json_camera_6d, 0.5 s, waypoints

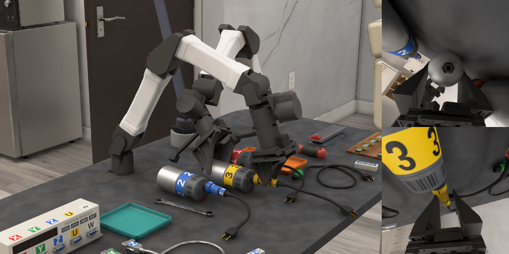R 199 135 1636, 30 94 16, 66 -33 68, 34. L 67 122 1725, 42 76 -50, 62 15 77, 65. Camera 661, -1 -95 -30
{"right": {"position": [0.199, 0.135, 1.636], "rotation": [-0.689, 0.097, 0.718, 0.659, -0.328, 0.677], "gripper": 0.034}, "left": {"position": [0.067, 0.122, 1.725], "rotation": [-0.656, 0.636, 0.406, 0.624, 0.154, 0.766], "gripper": 0.065}}

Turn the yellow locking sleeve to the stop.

{"right": {"position": [0.200, 0.131, 1.628], "rotation": [-0.633, 0.007, 0.774, 0.548, -0.702, 0.455], "gripper": 0.034}, "left": {"position": [0.067, 0.122, 1.725], "rotation": [-0.656, 0.636, 0.407, 0.624, 0.154, 0.766], "gripper": 0.055}}
